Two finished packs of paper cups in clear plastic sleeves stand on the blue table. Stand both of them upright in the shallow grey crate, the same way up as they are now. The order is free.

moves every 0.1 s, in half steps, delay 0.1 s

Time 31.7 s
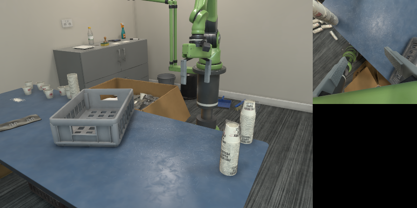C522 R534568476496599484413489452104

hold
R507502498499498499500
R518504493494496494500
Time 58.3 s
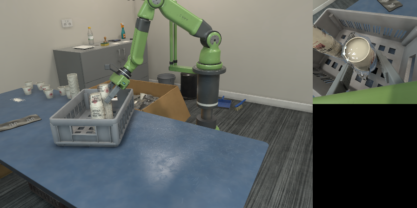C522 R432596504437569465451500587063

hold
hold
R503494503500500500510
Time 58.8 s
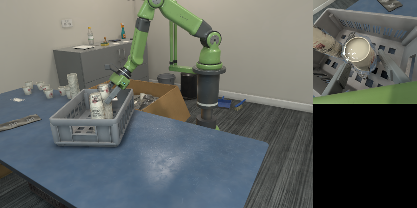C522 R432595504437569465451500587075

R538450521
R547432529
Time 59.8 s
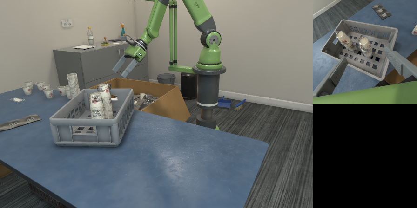C522 R451566515437569465451500587104

hold
hold
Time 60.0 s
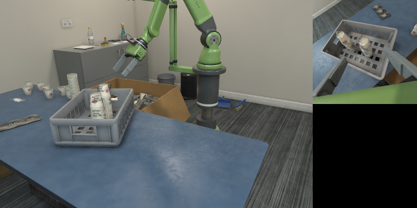C522 R452565515437569465451500587104

hold
hold
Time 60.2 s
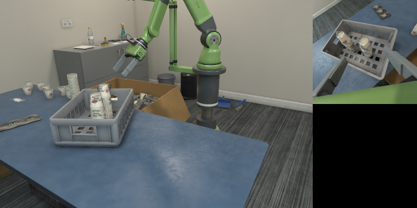C522 R452565515437569465451500587104

hold
hold
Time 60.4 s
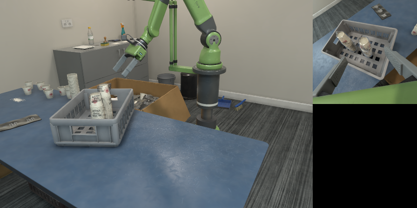C522 R452565515437569465451500587104

hold
hold
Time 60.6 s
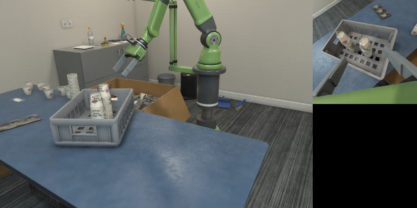C522 R452565515437569465451500587104

done
